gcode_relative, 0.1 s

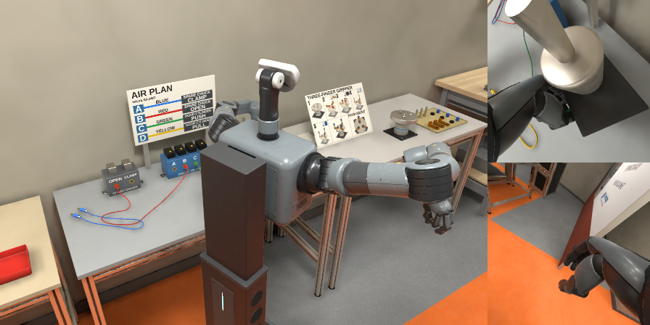R 326 -466 254, 5 -1 -100, -36 -93 -1, 30, tips 17 23 123, 26 70 124, 6 70 124, -13 40 66. L 602 517 58, 43 -10 -90, 88 -19 44, 7, tips 16 -35 123, 25 -59 125, 6 -58 124, -14 -43 56. Base. Camera -800 -660 1075, 64 57 -52, 67 -75 0

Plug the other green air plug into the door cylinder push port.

T1 G91 G1 X0.0 Y0.0 Z0.0 A0.0 B0.0 C0.0 S30.2
T2 G91 G1 X0.5 Y-1.0 Z0.4 A0.0 B0.0 C0.0 S0.0
